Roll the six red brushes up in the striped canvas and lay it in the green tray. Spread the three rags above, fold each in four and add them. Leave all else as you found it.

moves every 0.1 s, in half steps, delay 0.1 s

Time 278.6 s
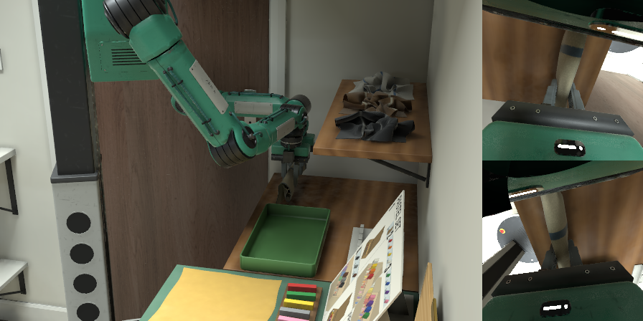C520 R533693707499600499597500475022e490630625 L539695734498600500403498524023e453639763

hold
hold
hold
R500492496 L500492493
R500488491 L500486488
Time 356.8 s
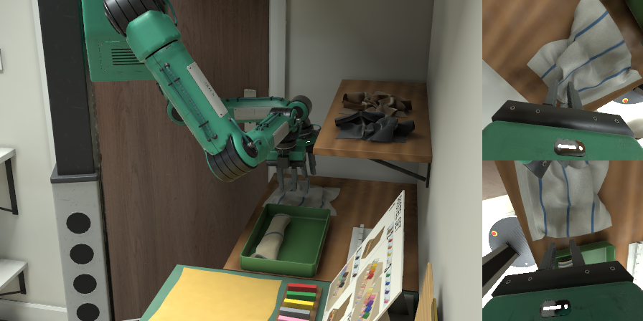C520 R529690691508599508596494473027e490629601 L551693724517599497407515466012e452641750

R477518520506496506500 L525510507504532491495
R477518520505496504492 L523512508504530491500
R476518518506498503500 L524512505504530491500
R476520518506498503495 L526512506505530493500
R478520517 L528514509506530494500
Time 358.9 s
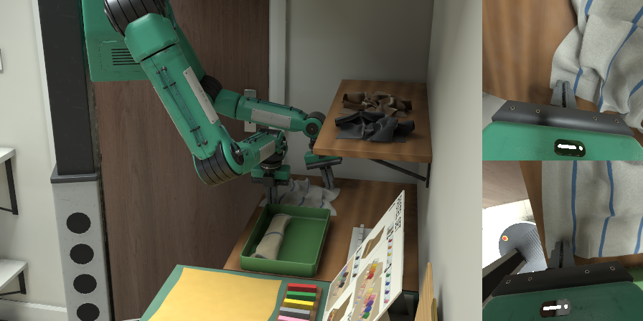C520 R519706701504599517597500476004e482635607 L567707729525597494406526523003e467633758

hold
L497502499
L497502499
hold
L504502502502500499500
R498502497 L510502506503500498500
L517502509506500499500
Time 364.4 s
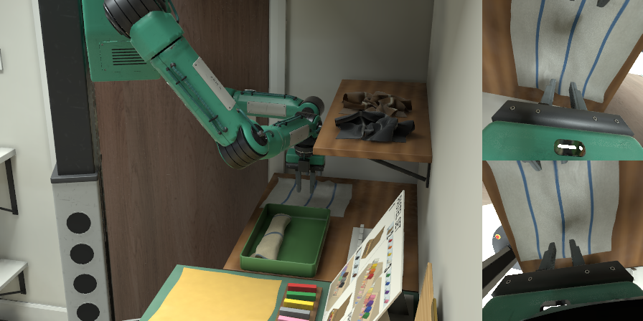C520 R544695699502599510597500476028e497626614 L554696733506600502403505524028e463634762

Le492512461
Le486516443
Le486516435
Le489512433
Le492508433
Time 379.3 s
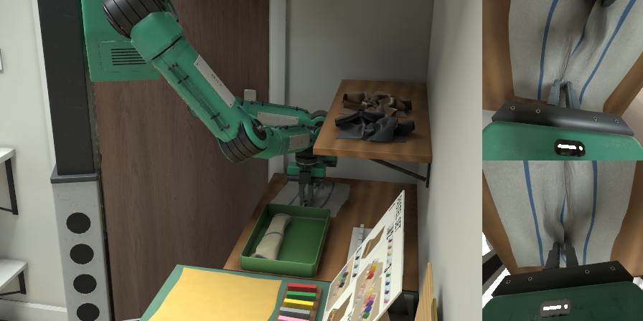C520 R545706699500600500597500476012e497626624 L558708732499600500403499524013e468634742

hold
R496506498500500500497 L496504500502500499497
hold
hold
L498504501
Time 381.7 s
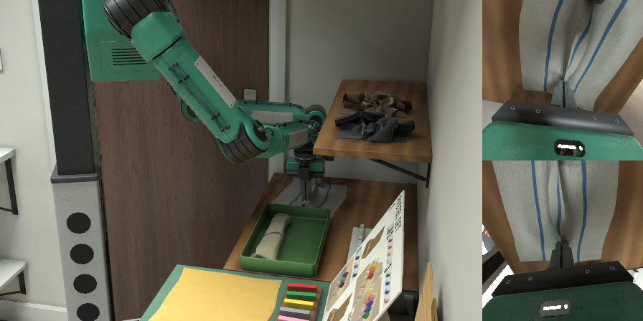C520 R545701699507600498597493476002e497626619 L557701733508600498403508524002e459638743

R502462499495500480500 L496462500495500480500
R503458498493500476500 L498458501494500478500
R505456497492500474500 L500456500495500475500
R508452498494500473500 L500454500494500473500
R508452498494500473500e513490490 L501452497493500472500
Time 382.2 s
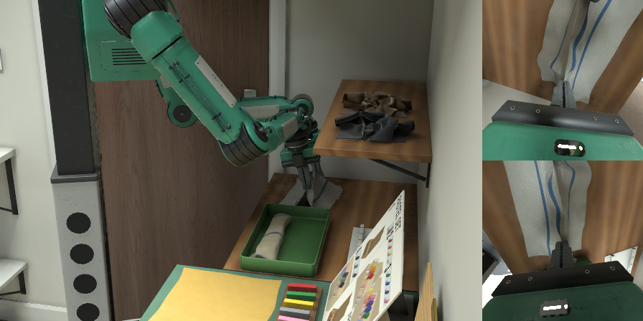C520 R546690698528596493593471477002e498625616 L557691733528596494407528523002e448642744

R510452497491500473500 L503450498493500472500
R511452496491500473500 L505450497493500472500
R514452497494500473500 L511452499494500473500
R516454496493500476500 L514454497493500476500e484504496
R515462494494500481500 L513462495494500481500
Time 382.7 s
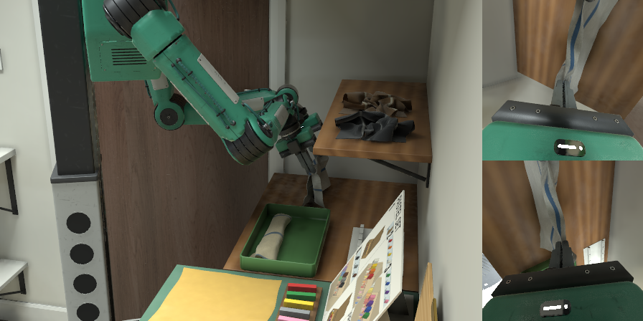C520 R550678698550586488583449479002e501623614 L559679732550586488417551521002e439644745

R513472495497500486500 L509472495497500486500
R507484496498500492500 L503486498
L500494500500500496500
hold
L497498499500500500500
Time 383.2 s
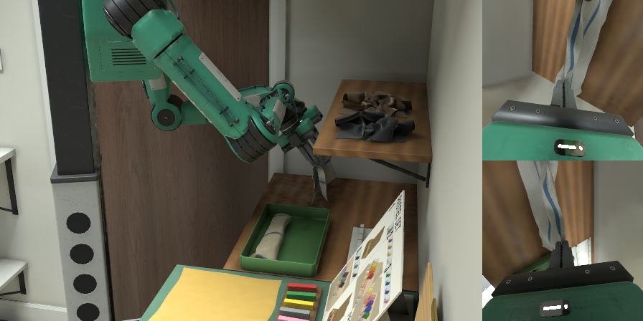C520 R552673697557581486579441481002e502622614 L561674732558581486422559519002e438645745

hold
hold
hold
hold
hold
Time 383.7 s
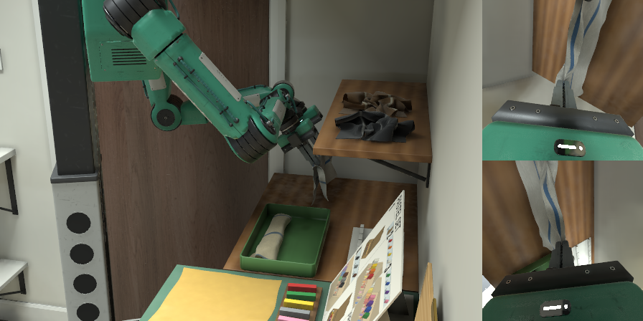C520 R552673697557581486579441481002e502622614 L561674732557581486422559519002e438645745

hold
hold
hold
hold
hold
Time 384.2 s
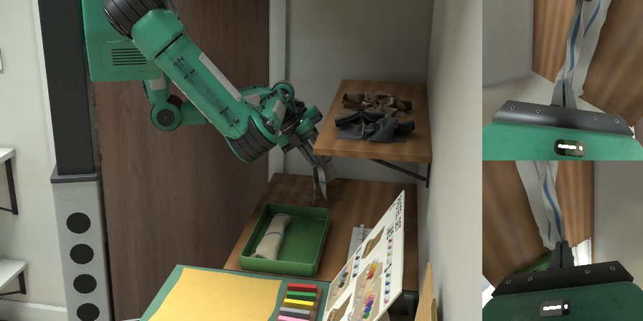C520 R552673697557581486579441481002e502622614 L561674732557581486422559519002e438645745

hold
hold
hold
hold
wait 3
R496504500 L496504500499500498500
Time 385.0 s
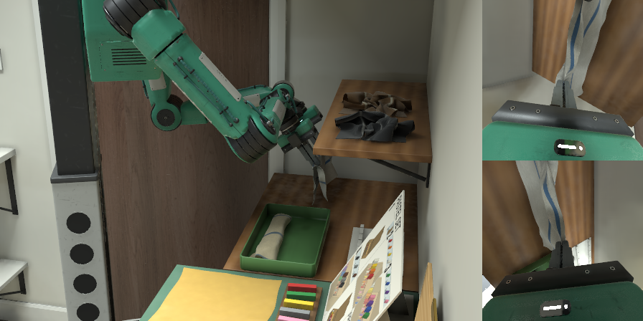C520 R552673697557581486579441481002e502622614 L561674732557581486422559519002e438645745

R491512500501500497500 L492512502
R485518502499500494500 L486520503500500496500
R480524502499500494500 L484522504499500494500
R479526503499500494500 L480526505498500492500
R479526503499500494500 L481526506498500492500
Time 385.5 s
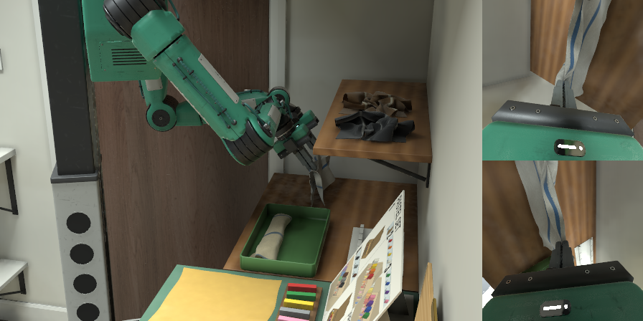C520 R549678698560579485576438481002e499624615 L558679733560578485424562519002e432645746

R479526503499500494500 L481528506499500494500
R479526503499500494500 L481526506500500496500e477502500
R476528502 L478526506500500496500
R474528503498500497500 L473528506500500496500
R474528503498500497500 L473528506500500496500
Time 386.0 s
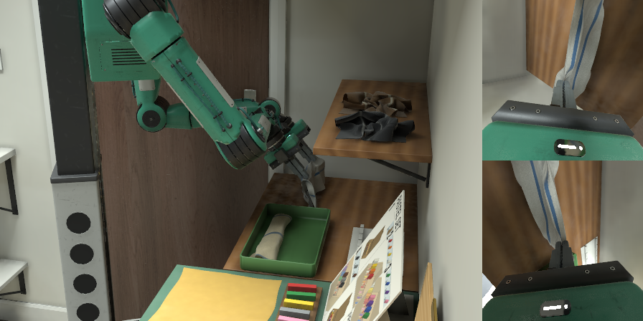C520 R543686699563576484574435482002e495628617 L552687734564575485427566518002e424646747

R473526506500500496500 L473526506500500496500
R473528506500500496500 L473526506
R472526504e489506513 L473528506498500497500
R472526504498500497500 L473526506
R472526504 L472526507500500496500
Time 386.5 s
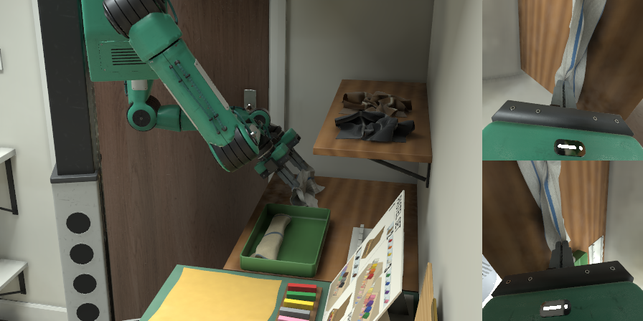C520 R536693700566573484571432483002e491630620 L545694736566573484429568518002e417646750

R471526505498500497500 L472524504
R471524505 L471524505500498496500e475500500
R471524505500500496500 L472524507e475500500
R469524506 L469524506500500496500e475498505
R471520505500500496500 L472520507e478496510
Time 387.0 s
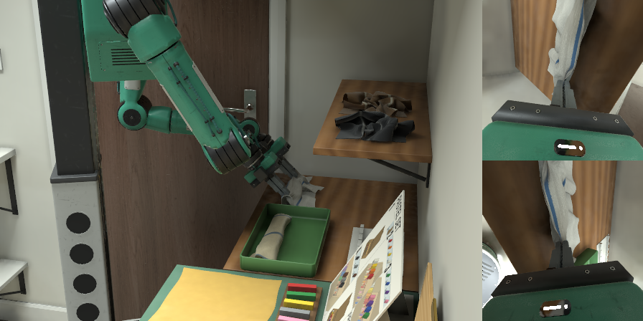C520 R529700702568571483569430483002e486633623 L538701738568571484431570517002e410645751

R473516506 L473516506498500497500e480496509
R475512505499502498500 L475512505
R477510504499502498500 L477510504
R480506502 L481508504501500497500
R485504502 L486504503
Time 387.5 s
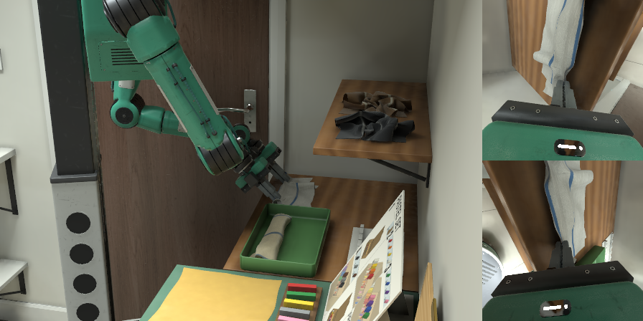C520 R523704704569570482568428483002e482635626 L532705739570570483432572517002e404644753

R491502500 L491502500
hold
hold
hold
R498498497499500498500
hold
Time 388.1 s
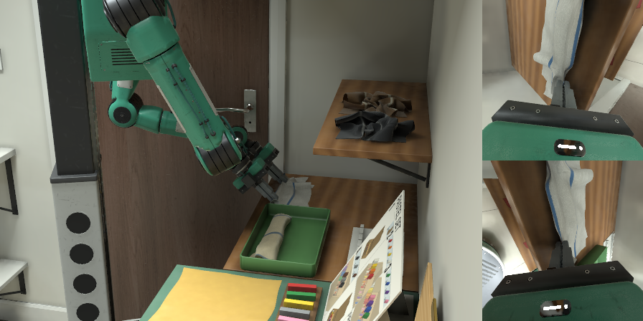C520 R522704704570570482568428483002e481635626 L531705740570569483433572517002e403644753

hold
hold
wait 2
R499498498500500500516 L500498500500500500516
hold
L499498498
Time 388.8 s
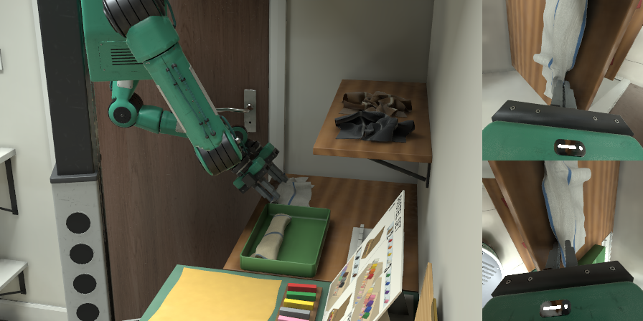C520 R523703704570569482567427483016e482635626 L532704739571569483433573517017e404644753

L493506500
hold
hold
R487500505502500503500 L487500498
R482494508501500506500 L479492496501500506500
R477480513503498510500 L473480493502500508500
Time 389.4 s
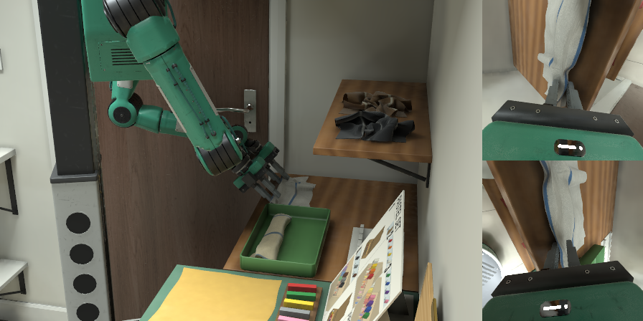C520 R522703705569570482568428483018e481635626 L530704739570570483432572517018e402644753

R482468513504500511500 L479468491503500510500
R494470506504500519500 L491468492504500519500
R504474500506500527500 L502474492507500528500e537508476
R514476497509500532500 L512476493509500532500e553510476
R516476496509500532500 L517474493509500532500e563510485
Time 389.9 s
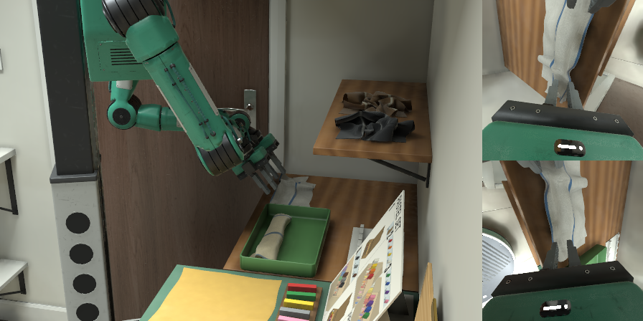C520 R521696706555583486580444480018e484634623 L529697738555582487420557520018e406645748

R515476494508500530500 L515474494506500531500e568508491
R515476494508500530500 L515476494506500531500e573506491
R519480494508500530500 L519480494508500530500e582502490
R526484492509500532500 L526484492509500532500
R530490492509500532500 L529490490509500532500
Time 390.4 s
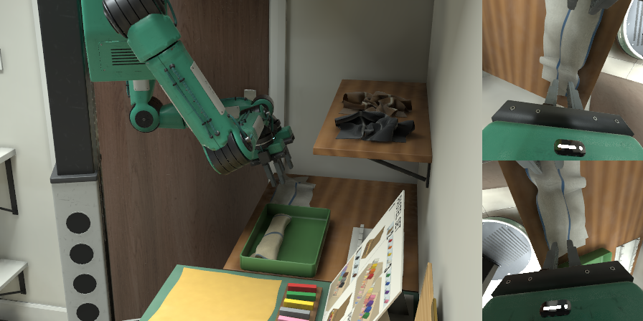C520 R526691705529595493593470477018e489631619 L534692736530595493408531523018e426646746

R531492489508500530500 L531492489508500530500
R526494492507500524500 L525492491507500524500
R518494495504500516500e521486500 L518492495504500519500
R505496497502500508500
R501496497
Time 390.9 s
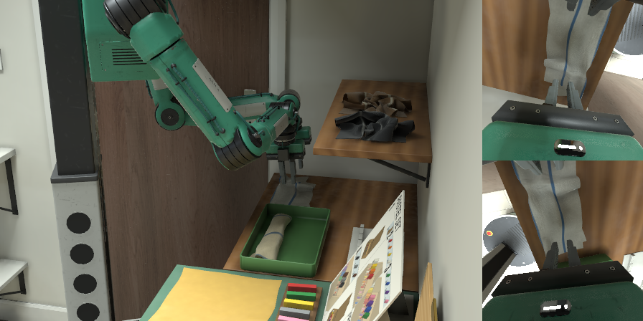C520 R532690703510599497597489476018e494628618 L541691735511599498403511524018e443644744

hold
hold
hold
hold
hold
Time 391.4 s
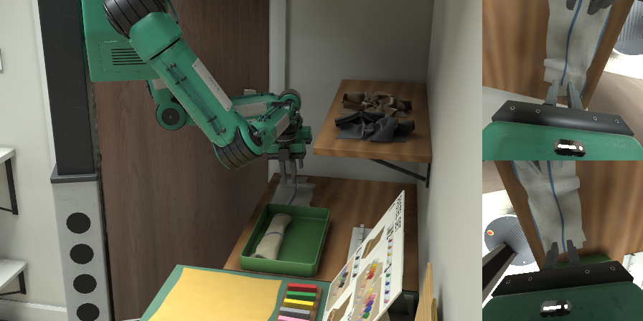C520 R532690703510599497597489476018e494628618 L540691735511599498403511524018e442644744

L499498498
hold
R496498500500500500492 L499498498503500501492
R495502507505500501500 L501502506505500501500
R493506516513500502497 L502508515510500501495
R491512524519500501500 L505514525517498502497
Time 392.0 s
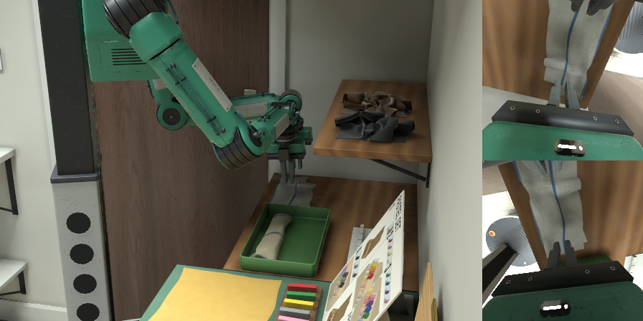C520 R532690705509600501597491476004e493629618 L541692736510600501403509524006e443644745

R487516533525500500500 L507520533523498500500
R484518537529498502500 L509522536526500501500
R486518536529498502500 L508522534525498504500
R486520536526498501500 L508520530523498503500
R488520532523500500500 L507522528519498501500
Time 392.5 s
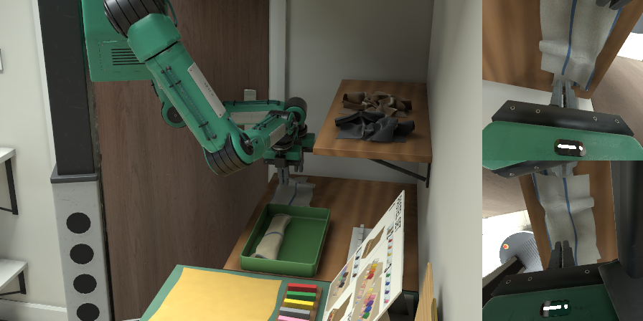C520 R528695714508597525597498476004e487632616 L543698745507597523403502524005e448642748

R491522528518500499500 L506524522515500498500
R494522522512500498500 L504522516511500499500
R495522519510500497500 L501522511506500499500
R496522514508500498500 L502520508503500498500
R498516508 L502516503503500498500
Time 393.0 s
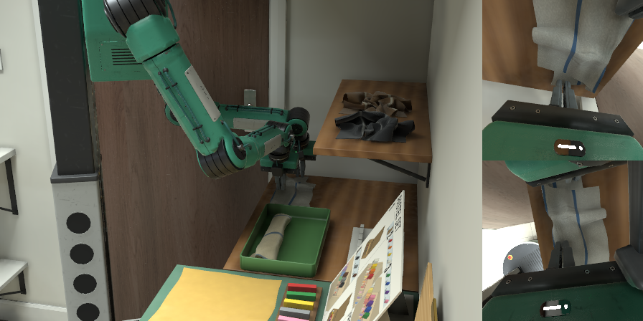C520 R527702720509593536597500476004e483635618 L545704749508595531403500524005e450642749

R499512503 L500510500
R498510501 L499508498
R497510499 L497508499
R497508499 L497506499
R497506499 L497504499500500500497
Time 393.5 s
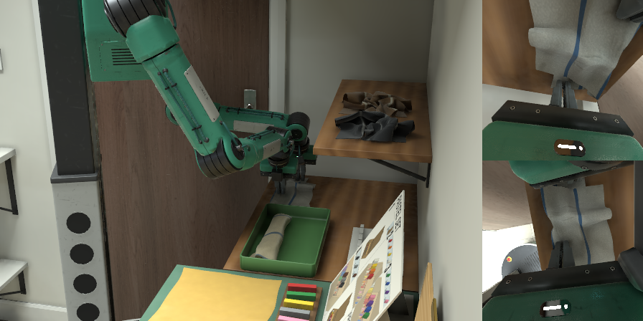C520 R527705721509593536597500476004e483635619 L545707750508594532403501524005e450641749

hold
L497504499
L497504499500500500509
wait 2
L497504499498500501490
Le502500492
hold
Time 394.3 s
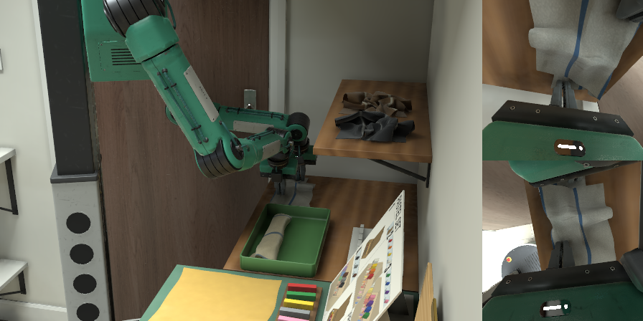C520 R527705721509593536597500476004e483635619 L545707750508594532403500524000e450641748

L497504499500500500507
hold
hold
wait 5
R499502498 L499504498
L505504497
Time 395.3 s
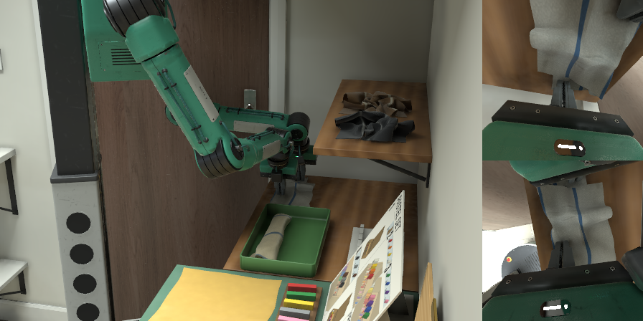C520 R527705721509593536597500476004e483635619 L545707749508594532403500524003e450641748

L510504494
L514504492
L516502491
L516502491
L516502491
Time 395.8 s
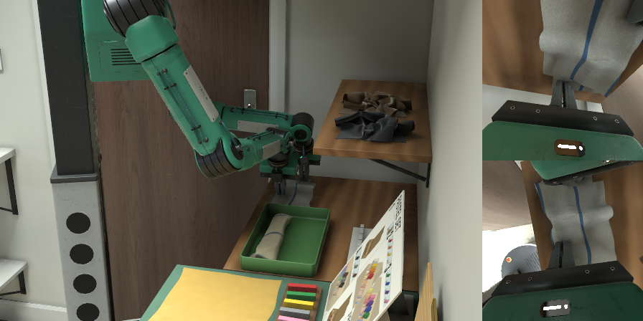C520 R527705721509593536597500476004e483635619 L549707748508594532403500524004e454640746

L516502491
R499504498 L514502492
L508502493
L504502495
L501502497
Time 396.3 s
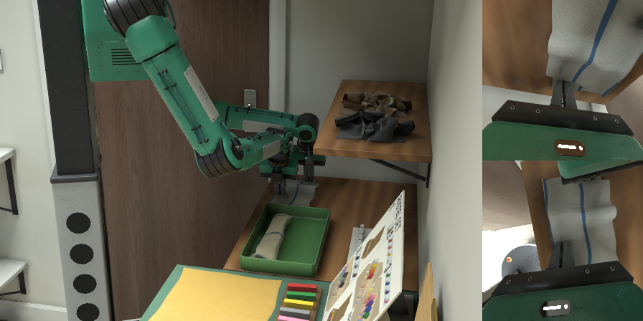C520 R527705721509593536597500476004e483635619 L552707747508594532403500524004e458639745

hold
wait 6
R501498497 L499498498
R501492495 L499494498
R503482494 L500486496
R504474491 L499480494
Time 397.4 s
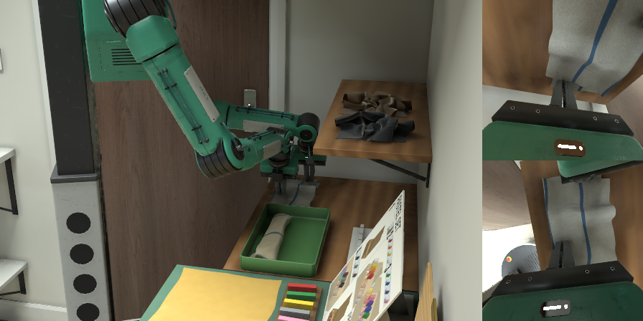C520 R528704720509593536597500476004e483635618 L552706746508594532403500524004e458639745

R512476484 L500480491
R519484477 L499486489498500501500
R528490472498500501500 L500492484496500500500
R532496470 L499496482494500501500
R532498468497500499500 L498498480494500501500
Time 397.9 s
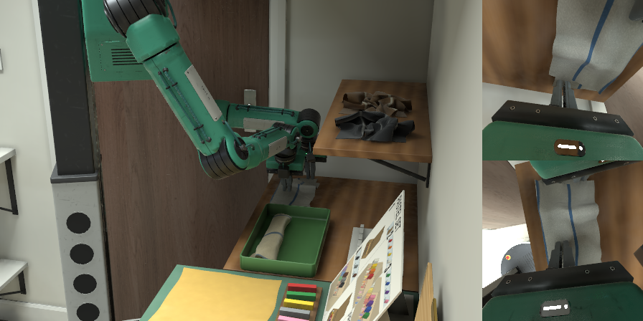C520 R534700714508593535597501476004e486633614 L552703743508595529403500524004e458639744

R532500468497500499500 L499498482
R531500469496500500500 L499500482496500500500
R528504472 L498504485496500500500
R518510483 L499508489497500502500
R508514493 L499510494
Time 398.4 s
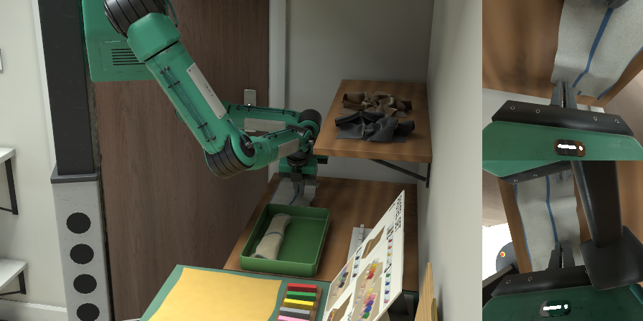C520 R541702707508594533597500476004e489631611 L553704739506596526403500524004e458639742

R502516499 L499510498
R502516499 L499510498
R502512499 L499508498
R502508499 L499506498
hold
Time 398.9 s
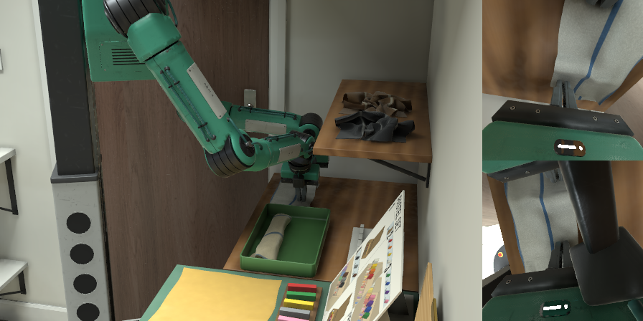C520 R542705707508594533597500476004e489631613 L553707739506597525403500524004e459638742

hold
hold
L498502504
L497502506502500499500
L498500513503500498500
L498500517
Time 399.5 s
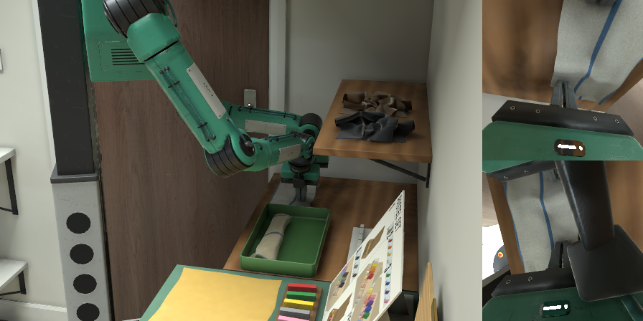C520 R542705707508594533597500476004e489631613 L553707740507596527403500524004e459638742

L499502519504500500500
R497502499 L499502519
L499500519504500500500
L498500520503500498500
L498502517503500498500
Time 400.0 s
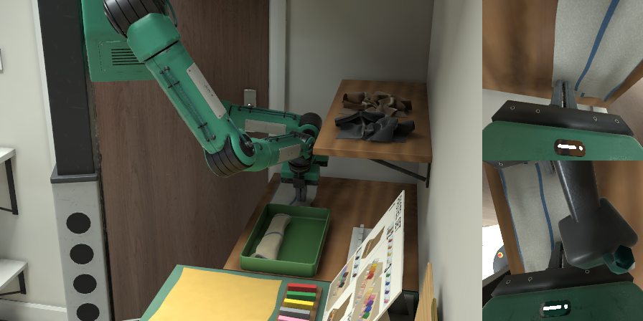C520 R542705707508594533597500476004e489631613 L553706744508595529403500524004e459638744

L498502513
hold
L499502505
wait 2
R497498499 L498496504
R499492498 L497490502
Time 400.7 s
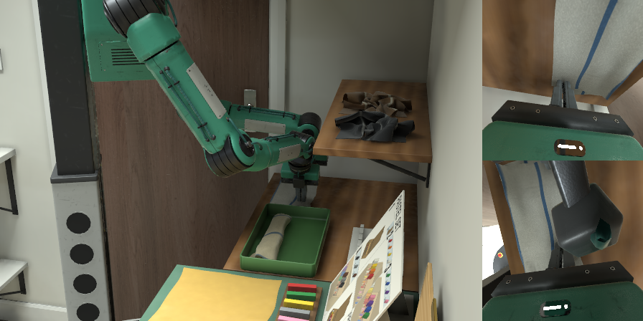C520 R542705707509594533597500476004e489631613 L553706745508595530403501524004e459639745

R498482497 L496484500
R495474496 L493476495
R491472492496500500500 L485472490496498498500
R489470488493498500500 L477470483491494496500
R488470486488498500500 L469472478485492495500
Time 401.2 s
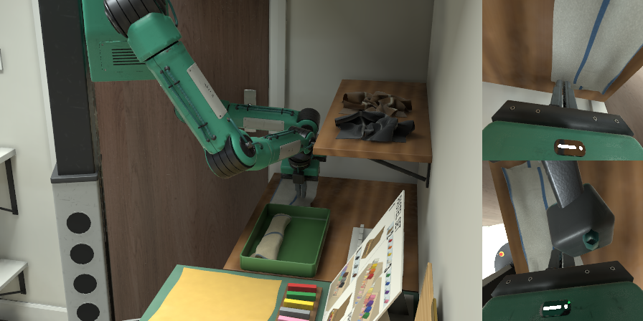C520 R541700706508595531597499476004e490631610 L551701744509596528403502523004e455640745

R484472484486500499500 L469470474483492494500e463512484
R481472483486500499500 L466472473481492495500
R480470481486498499500 L464470470480490493500
R482472480486498499500 L465472471482490492500
R483472482486498499500 L466472473483492494500
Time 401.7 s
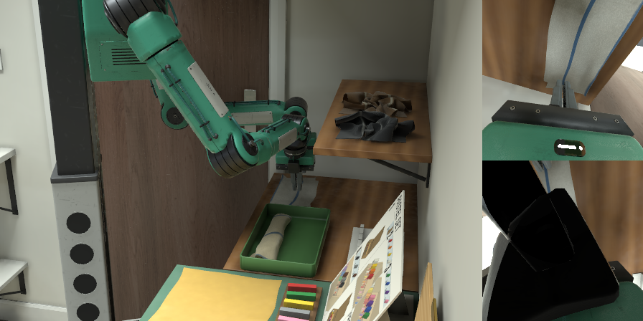C520 R537693701509598520597495477004e491629608 L543694737513598513402511513004e443644742

R485476486487500498500 L472476479486494496500
R490482490492500498500 L479482484489494497500
R494490494496500500500
L495496496497498499500
L499498498
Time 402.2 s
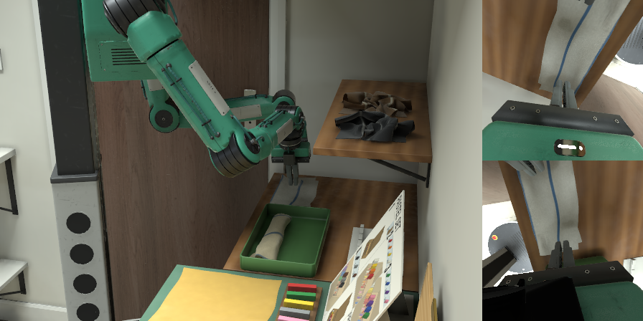C520 R535688698510599512597493478004e492629607 L538690733516599504401515507004e438645740

R498500501
hold
hold
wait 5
R496498484 L500482500497502495500
R494496465 L502462499494502490500
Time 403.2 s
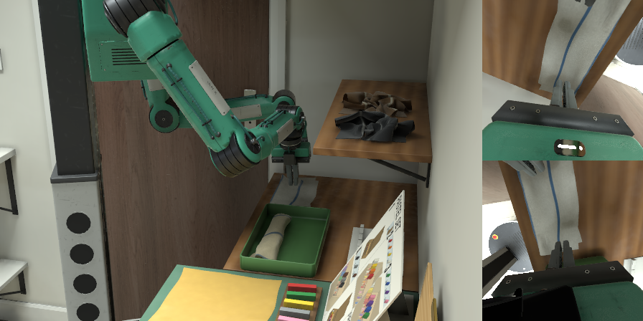C520 R535689699510599512597493478004e492629606 L538689733516599504401515507004e437645740

R491496440497502499500 L503440501493502483500
R491496427 L503426501491504480500e485504502
R489498421497502502500e491490432 L503420501490504478500e485502502
R490498418497504502500e491486432 L505418501490504478500e488502502
R491498420 L507418500490504478500e493500504
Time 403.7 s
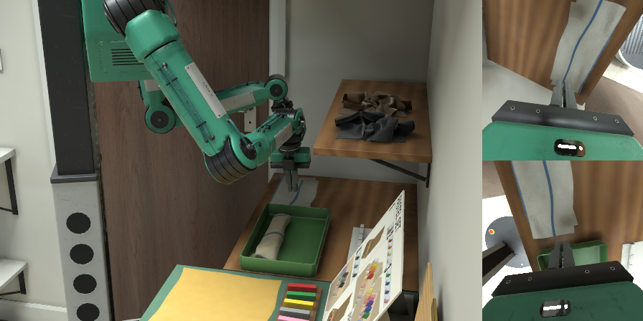C520 R533688681510599510597493477004e489627590 L540672733532595495406532508004e433645741

R489500421497502502500 L507418500493504479500e498500504
R489502421495502503500 L507418500494504481500e507498505
R490504423495500503500 L509420500496502484500e517498502
R492506422492500502500 L512420498498502485500e525498500
R494506421492500502500 L513418495498504485500e528496500
